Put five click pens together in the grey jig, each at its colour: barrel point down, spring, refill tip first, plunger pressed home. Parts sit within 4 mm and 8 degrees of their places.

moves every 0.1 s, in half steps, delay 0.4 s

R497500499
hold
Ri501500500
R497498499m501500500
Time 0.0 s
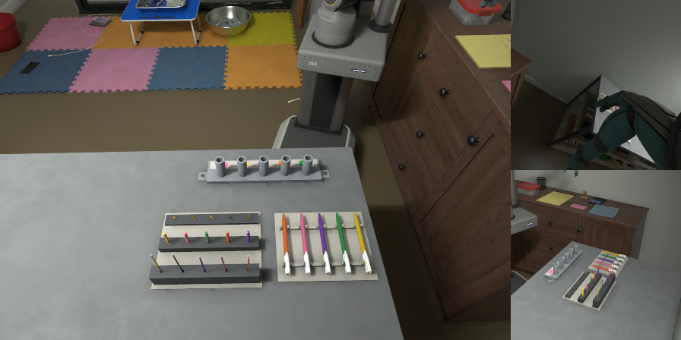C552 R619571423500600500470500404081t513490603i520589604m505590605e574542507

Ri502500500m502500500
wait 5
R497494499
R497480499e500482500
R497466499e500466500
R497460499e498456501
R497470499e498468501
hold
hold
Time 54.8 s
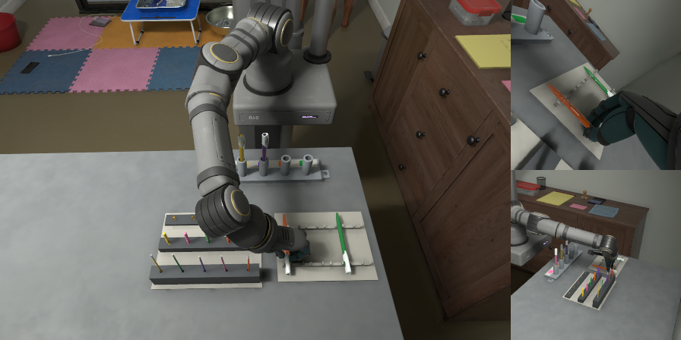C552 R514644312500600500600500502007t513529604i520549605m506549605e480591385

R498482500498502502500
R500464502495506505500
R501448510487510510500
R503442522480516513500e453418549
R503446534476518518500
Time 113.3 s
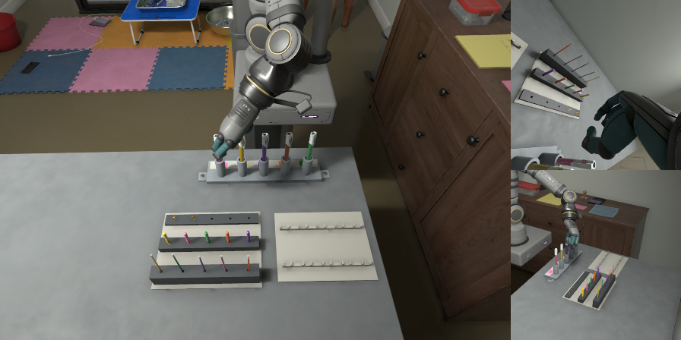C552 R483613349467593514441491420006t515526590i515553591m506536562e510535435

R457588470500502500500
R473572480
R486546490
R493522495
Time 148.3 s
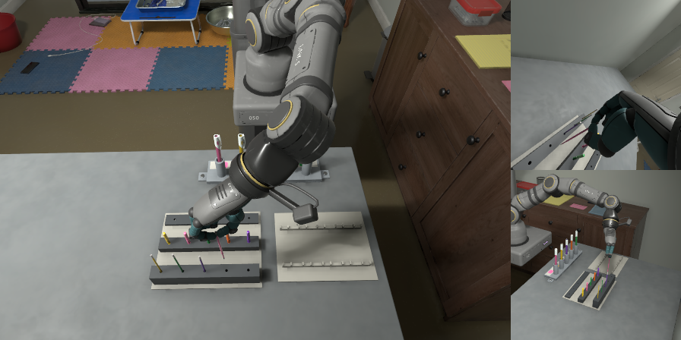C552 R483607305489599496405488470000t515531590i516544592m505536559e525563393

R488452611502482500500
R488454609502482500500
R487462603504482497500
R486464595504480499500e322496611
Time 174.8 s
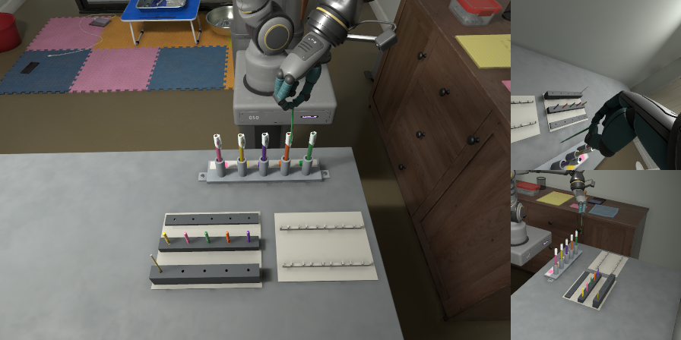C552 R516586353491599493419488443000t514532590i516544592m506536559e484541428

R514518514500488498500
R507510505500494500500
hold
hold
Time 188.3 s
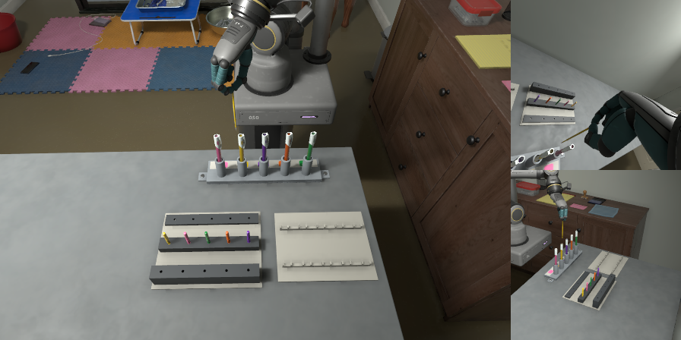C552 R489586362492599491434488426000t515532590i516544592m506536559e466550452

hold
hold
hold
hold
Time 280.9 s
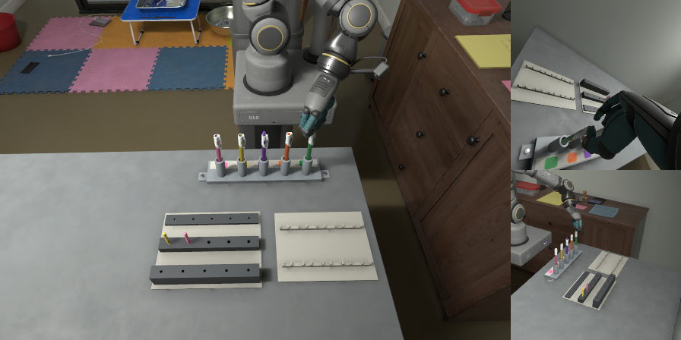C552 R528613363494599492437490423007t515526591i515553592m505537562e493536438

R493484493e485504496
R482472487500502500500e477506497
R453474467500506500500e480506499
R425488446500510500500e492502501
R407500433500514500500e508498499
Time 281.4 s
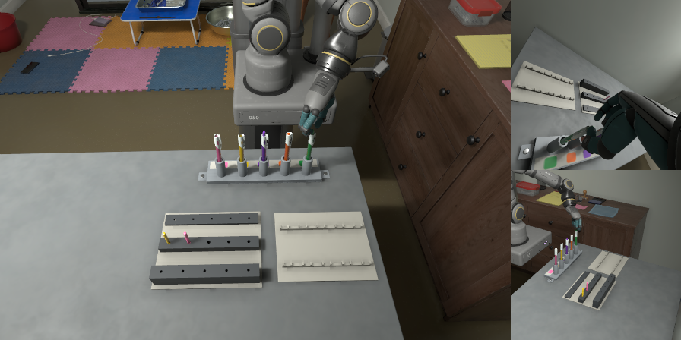C552 R527612364494599492437490423007t515526591i515553591m505537562e492537438

R400508428500514500500e523494494
R398516428500512500500e541492490
R401522430500508500500e558490481
R407522435498506500500e532498471
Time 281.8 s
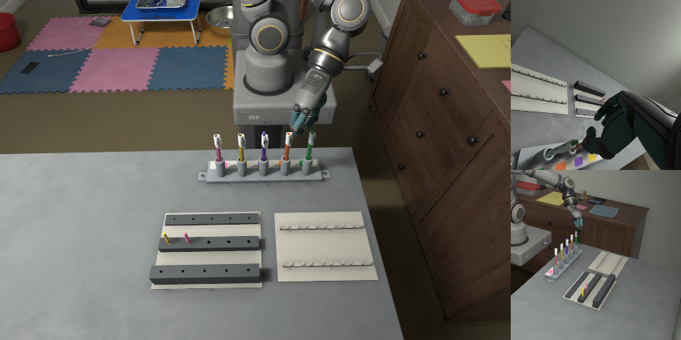C552 R521609358494600492434490425007t515526591i515553591m505537562e489537438

R414520440e482512458
R416526440498502500500
R412534436
R407538433500502502500
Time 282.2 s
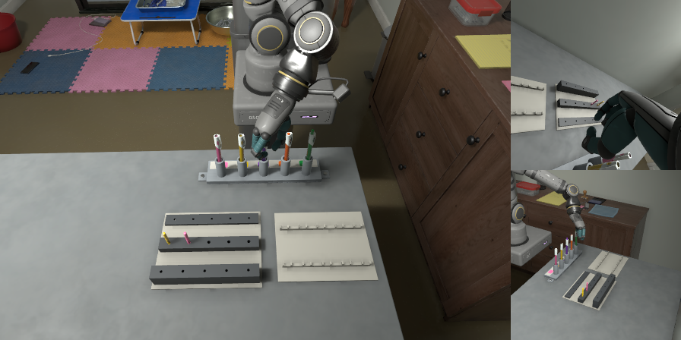C552 R503612346494600494429491430007t515526591i515553591m505537562e495536436

R403540432
R405542435498502500500
R414546440498502500500
R430550452498502500500
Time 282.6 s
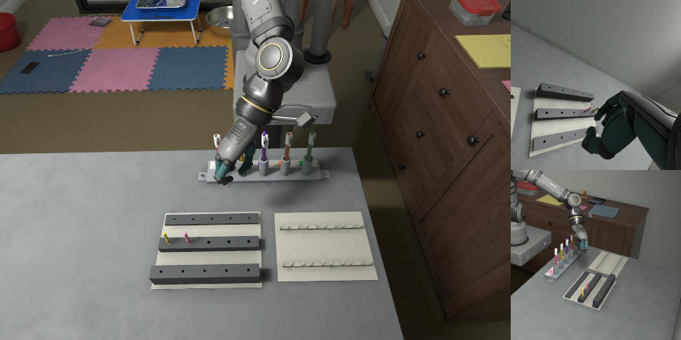C552 R487616335494600493428491432007t515526591i515553591m505537562e488540427

R455554466
R475546479
R488528490
R495512497
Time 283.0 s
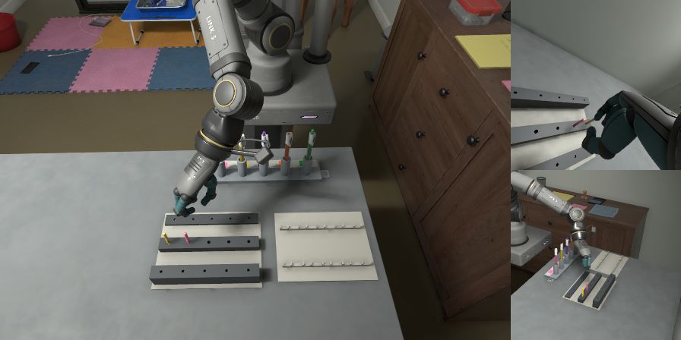C552 R470623323493600494427491433007t515526591i515553591m505537562e476549417

hold
hold
hold
hold
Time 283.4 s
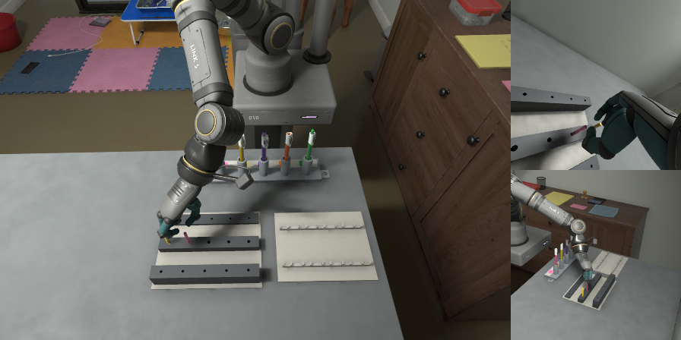C552 R464632319493600494426491433007t515526591i515553591m505537562e472555412

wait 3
R502512498
R501524496
R501530496
R498526498
R498516500
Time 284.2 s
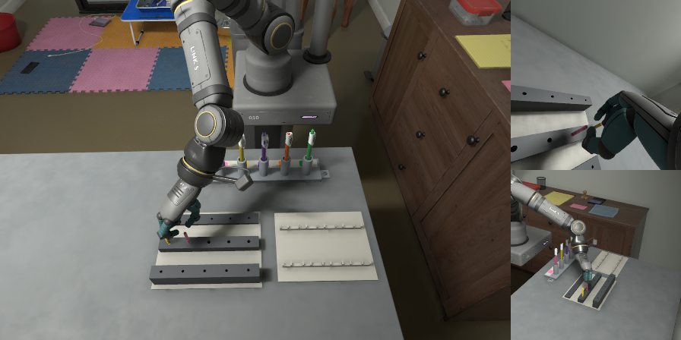C552 R464632319493600493426490433007t515526591i515553591m505537562e472555412

R500510500
hold
hold
hold
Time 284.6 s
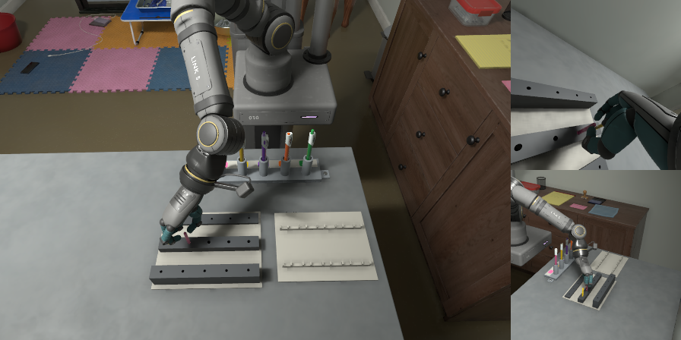C552 R464637318493600493426490433007t515526591i515553591m505537562e471557410

Rt500502500i500497500
Rt500505500i501495500
hold
Ri501495500
Rt500502500i500495500
Rt500502500i500495500
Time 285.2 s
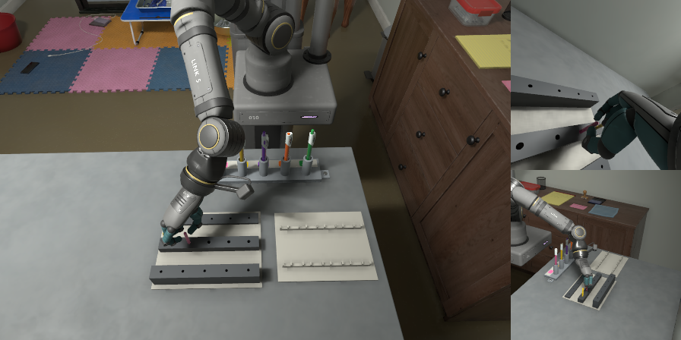C552 R464638318493600493426490433005t515526591i515552592m505537562e471558410

Rt500499499i500500499
Rt500500499i500499499m500500499
Rm500500498
Rt500503499i500497499m500500497
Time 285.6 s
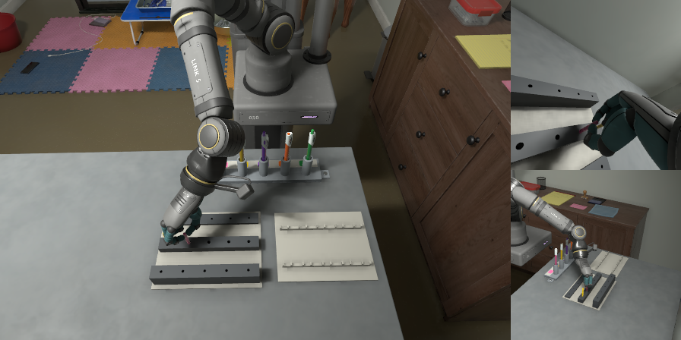C552 R464638318493600493426490433000t515530591i516547592m505537562e471558410

hold
Rm500500498
hold
hold
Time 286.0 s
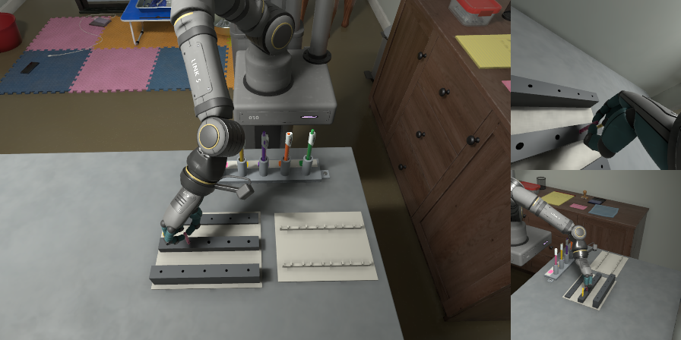C552 R464638318493600493426490433000t515530590i516546591m505537561e471558410

R500482500
R500462500
R500444500e515476516
R501436504
R505432518
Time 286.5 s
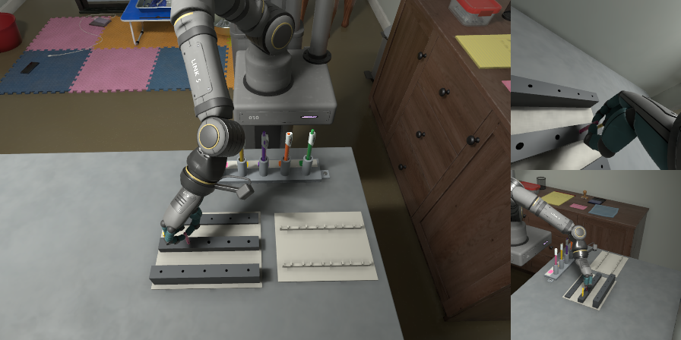C552 R464638318493600493426490433000t515531590i516546591m505537558e471558410

R509430535
R517426562500498500500
R524426579500496500500
R524438579502494500500
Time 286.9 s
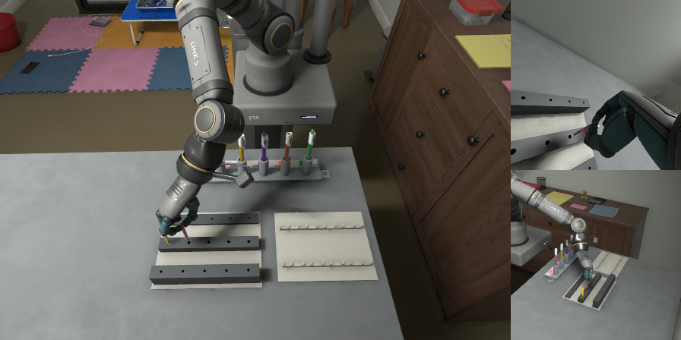C552 R464628318493600493426490433000t515531590i516546591m505537558e473554412

R520450568
R516456556502496500500e588458562
R516462550e591466553
R515470546502498500500
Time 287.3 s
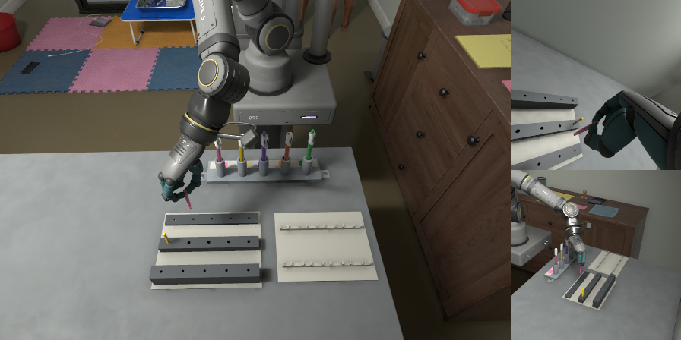C552 R467614330493599492427489432000t515531590i516546591m505537558e479545424

R512476543502498500500
R510472539502498500500
R510468537
R513468545500496500500
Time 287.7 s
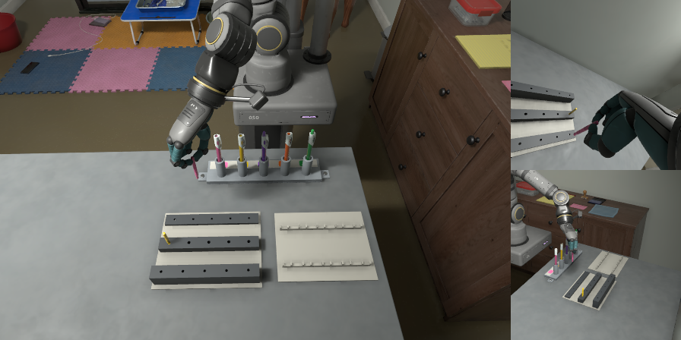C552 R471606340493599492429490430000t515531590i516546591m505537558e493536437

R520468566500490500500
R522472582500486500500
R521490574500488500500
R514510553502490500500
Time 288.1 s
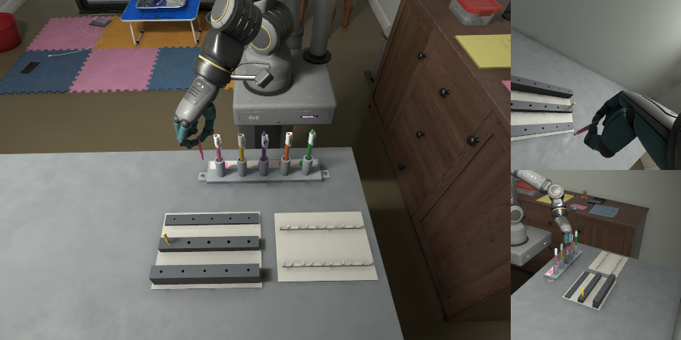C552 R473602347493600493430490429000t515531590i516546591m505537558e490537446

R508516525
R503512508
Re492504499
hold
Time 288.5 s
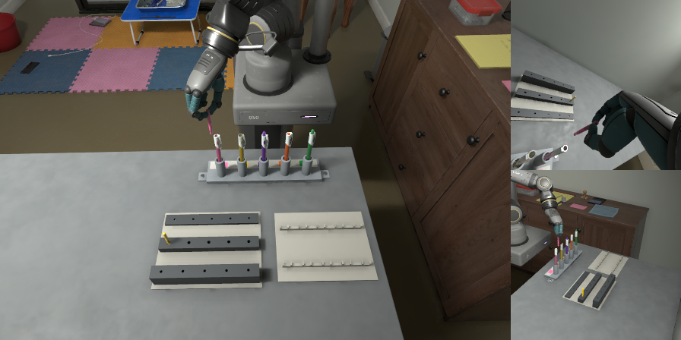C552 R477598361493599492435489424000t515531590i516546591m505537558e480543461

hold
hold
hold
hold
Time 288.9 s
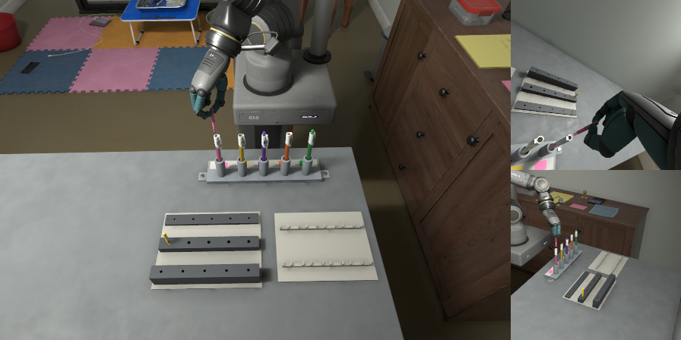C552 R478600363494600493437490423000t515531590i516546591m505537558e478545464

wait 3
R502508500
R502516502
R502518502
R500514500
R498510498
R495510497
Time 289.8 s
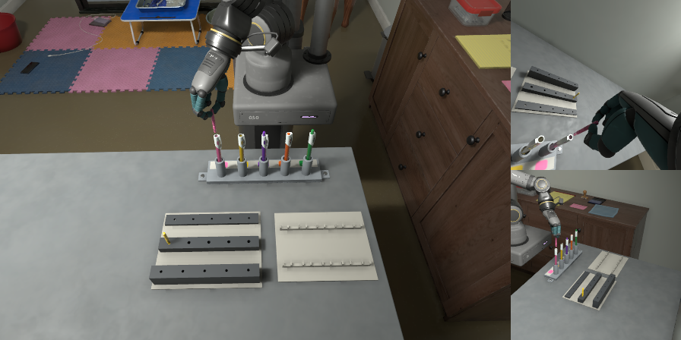C552 R478601363494600493437490423000t515531590i516546591m505537558e477545464

R495510497
R498510498
R500512498
R500514500
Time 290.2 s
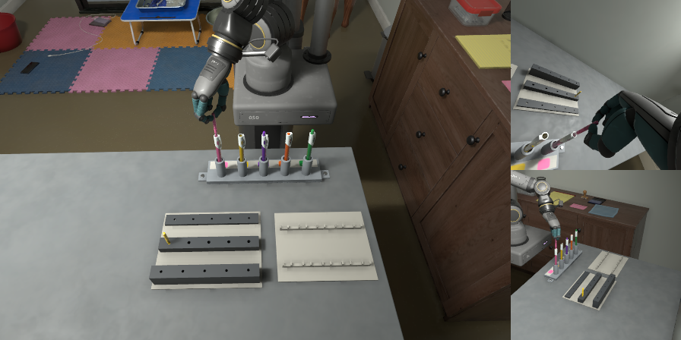C552 R478603363494600493437490423000t515531590i516546591m505537558e478545464

R500512498
hold
R500502498
hold
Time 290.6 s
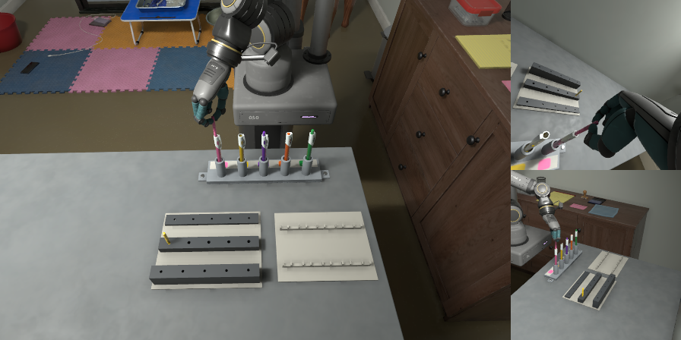C552 R477605363494600493437490423000t515531590i516546591m505537558e478544463

hold
R500516500
R500534500
R498542502
R498538502e505494491
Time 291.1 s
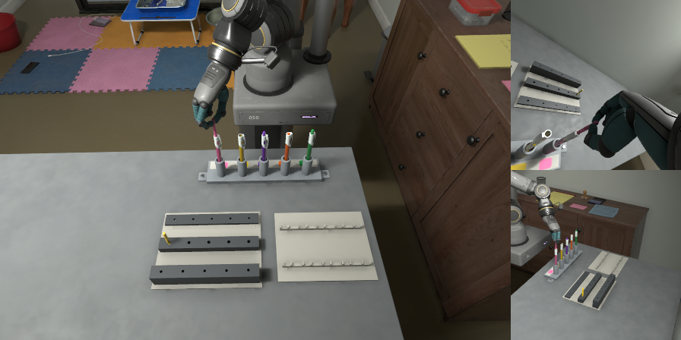C552 R477607363494600493437490423000t515531590i516546591m505537558e479544463

R498526502
R500516500
R500510498
R500508498
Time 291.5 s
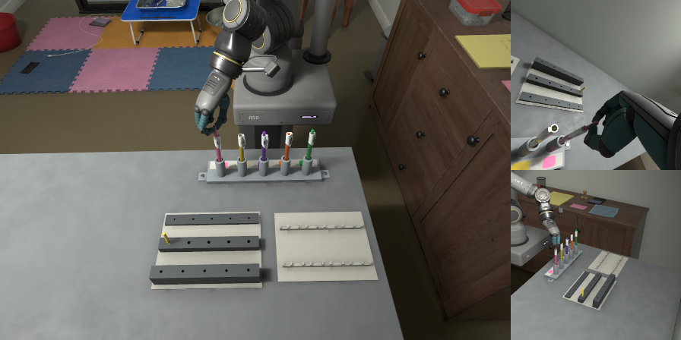C552 R477612363494600493437490423000t515531590i516546591m505537558e480543462

hold
hold
R500502498
hold
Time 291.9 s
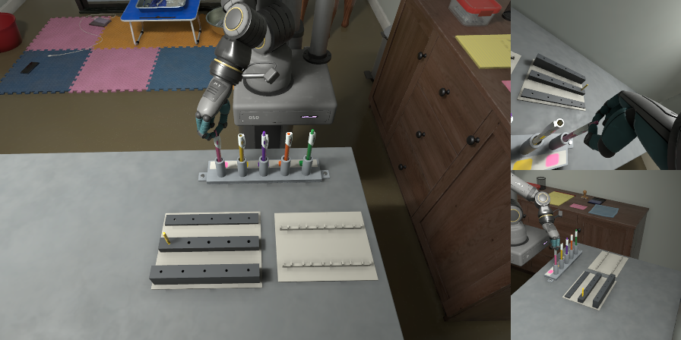C552 R477615364494600493437490423000t515531590i516546591m505537558e481542461

hold
Rt500501500i500499500
Rt500500501i500499500
Rt500499500i500501500
Rt500498500i500502500
Rt500497500i500503500
Rt500496500i499503500
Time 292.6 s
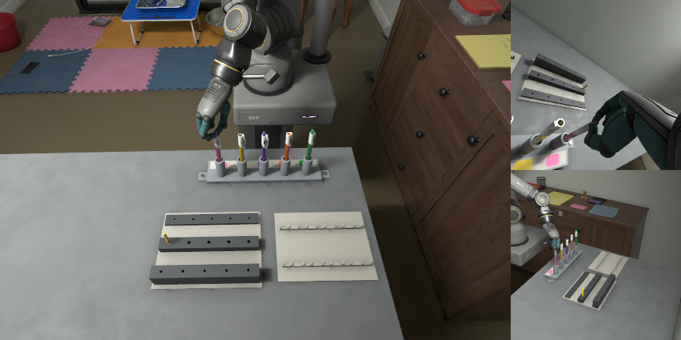C552 R477615363494600493437490423000t514531590i516545591m505537558e481542460

Rt500494501i499504500
Rt500494501
Rt500497501i500503500m500500501
Rt500501500i500502500m500500502
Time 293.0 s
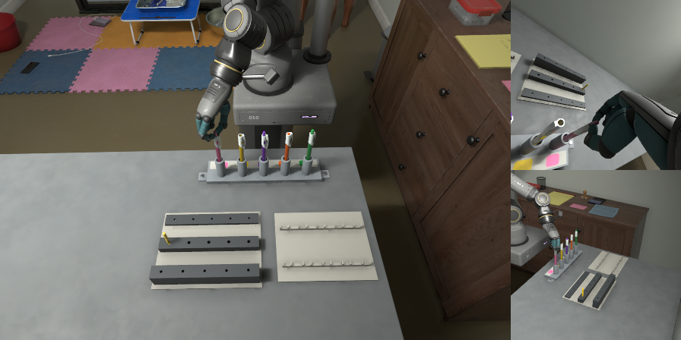C552 R477615363494600493437490423000t514530590i516547591m505537558e481542460

hold
Rt500501500m500500503
R500496498
R501492496
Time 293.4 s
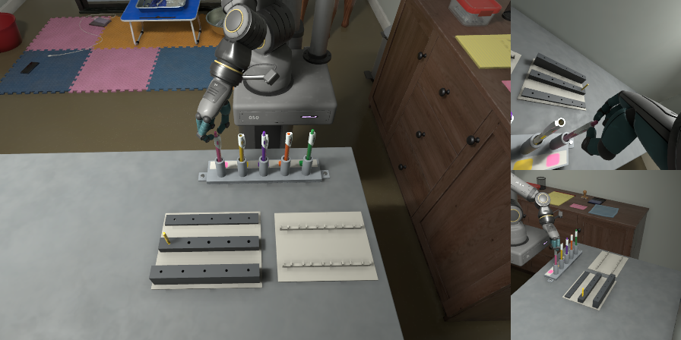C552 R477616363494600493437490423007t514524590i515552591m505537559e481542460

R501488494498500500500
R499490494
R497492496
R500494498
R500496500
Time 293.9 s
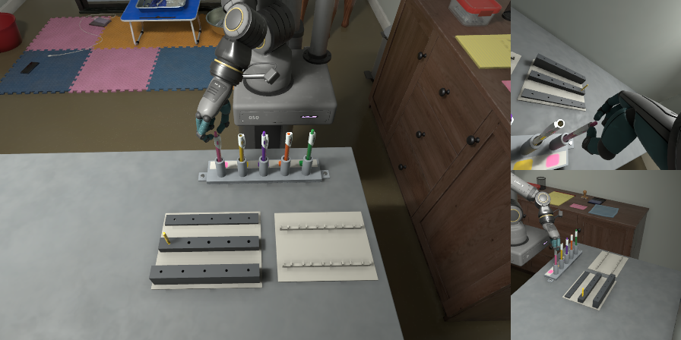C552 R478615363494600493437490423007t514525590i515553592m505537562e481542460

hold
hold
R500500498
hold
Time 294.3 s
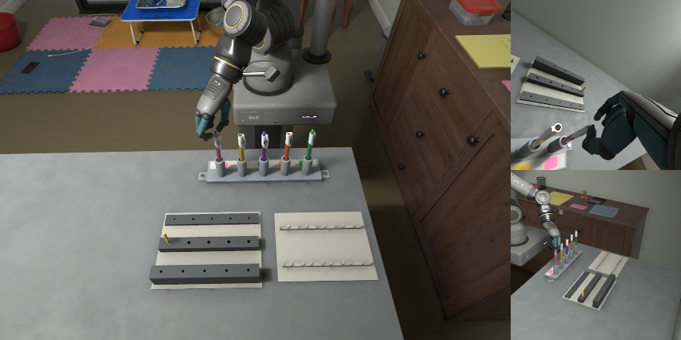C552 R478613363494599492437490423007t514525590i515553592m505537562e481542461

hold
Rt500504500i500495500
hold
Rt500504500
Rt501503500i501495500
Ri500495500
Rt500503500
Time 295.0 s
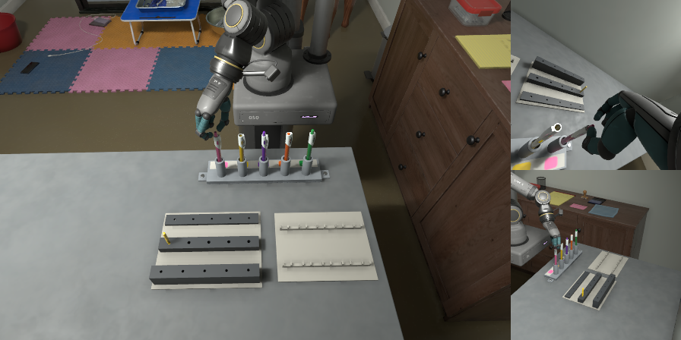C552 R478613363494599492437490423006t514526590i515552592m505537562e481542461

Rt500503500i501496500
Rt500501500i500499500
Rt500501498i500497498
Rt500502498i500496497m500500497
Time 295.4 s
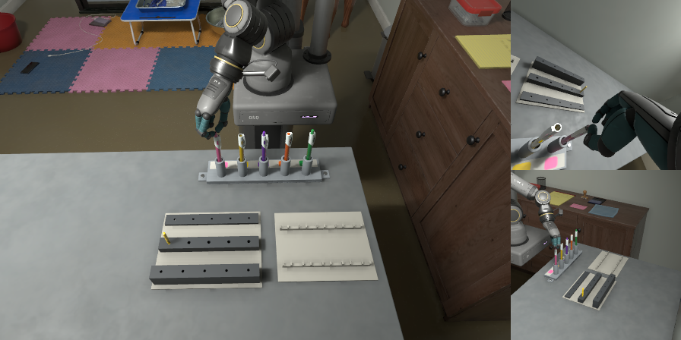C552 R478613363494599492437490423000t515530591i516546592m505537562e481542461

Rt500503498i501496497
Ri501496498
Rm500500497
hold
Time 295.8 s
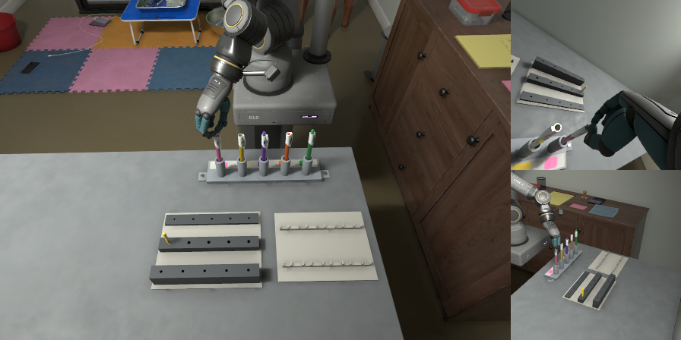C552 R478613363494599492437490423000t515531591i516545592m505537562e481543461

hold
R500502498t501508497i501493496m500500499
R500504498t502513493i502489492m500500498
R500508498t502516491i503486490
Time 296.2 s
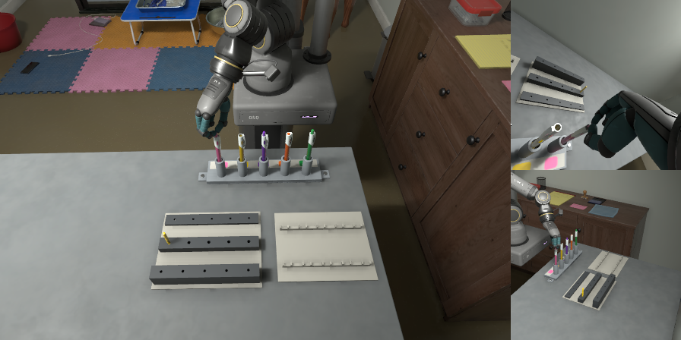C552 R478613363494599492437490423000t515530590i516544592m505537559e481542461

R498508498i503485489m500500498
R498508500m500500498
R500508500
R500508498i503485489m500501498
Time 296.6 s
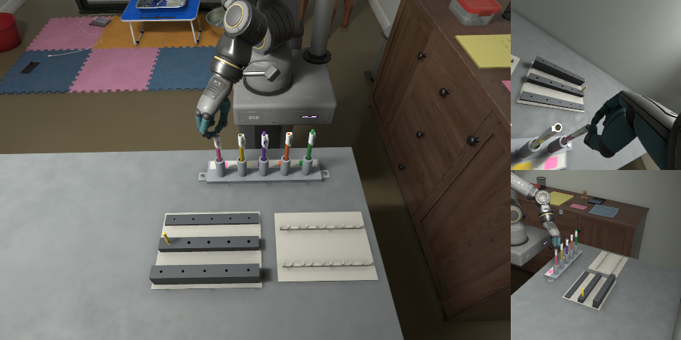C552 R478613363494599492437490423000t515531591i516544592m505537557e481542461

R500508498
hold
R500508498
hold
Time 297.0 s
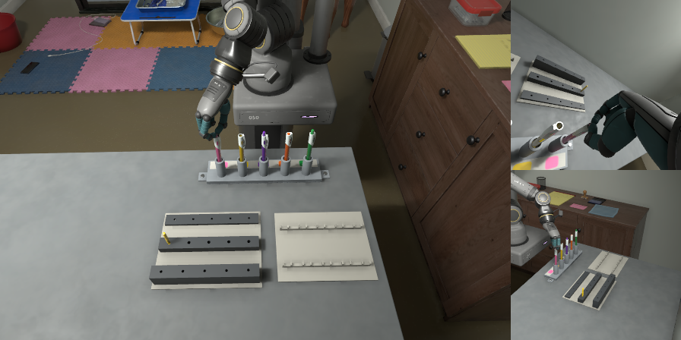C552 R477615363493599492437490423000t515531591i516544592m505537554e481542460

R500508498
hold
hold
hold
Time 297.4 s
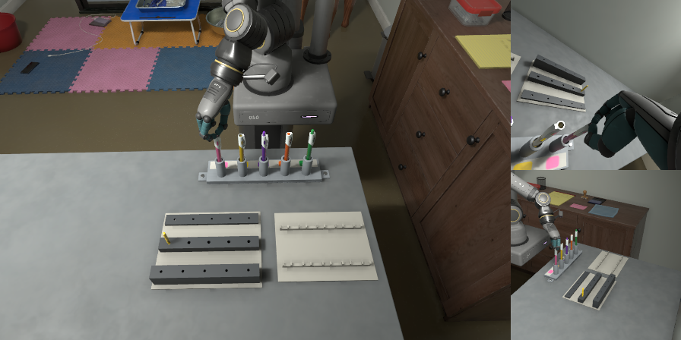C552 R478615363493599492437489423000t515531591i516544592m505538553e482542460

R500504498
R500500498
R500498498
R500496498
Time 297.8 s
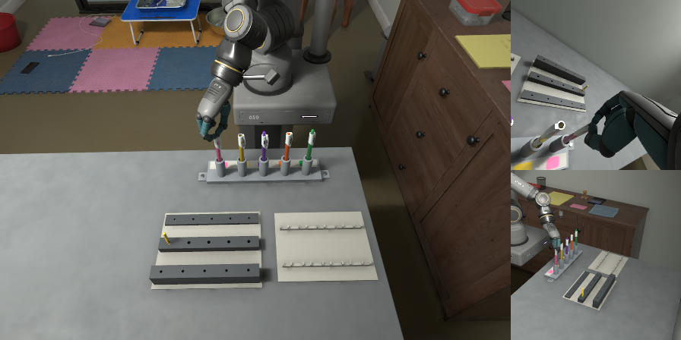C552 R478615363494599492437489423000t514531590i516544592m505538553e482542460

hold
hold
hold
R498496498
